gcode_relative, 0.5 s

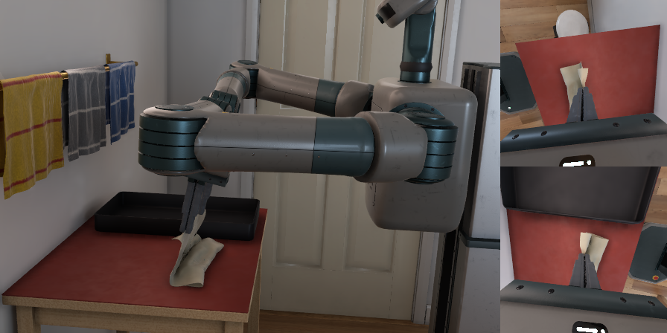R 527 -86 118, 20 0 -98, -98 0 -20, 2. L 529 51 117, 21 0 -98, 98 0 21, 2. Base. Camera 272 1220 539, 10 -97 -23, -99 -11 3

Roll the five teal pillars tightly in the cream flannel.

T1 G91 G1 X-20.3 Y-0.4 Z13.3 A-0.1 B-0.8 C0.0 S5.0
T2 G91 G1 X-20.3 Y0.1 Z14.0 A0.2 B-0.8 C0.0 S0.0
